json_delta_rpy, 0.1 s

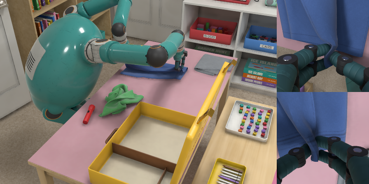R 533 -269 52, 28 23 -93, 72 59 37, 1, tips 0 -21 143, 12 -4 144, -12 -4 144. L 286 -96 74, 28 24 -93, -71 -59 -37, 0, tips 0 15 143, 12 3 144, -12 4 143. Base. Camera -351 -1572 978, 35 74 -58, 90 -44 -1

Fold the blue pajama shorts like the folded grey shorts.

{"right": {"position": {"x": -1.2, "y": -0.9, "z": -3.6}, "rotation": {"roll": 0.1, "pitch": -0.3, "yaw": 0.0}}, "left": {"position": {"x": -0.7, "y": -1.0, "z": -7.6}, "rotation": {"roll": 0.3, "pitch": -0.5, "yaw": -0.1}}}
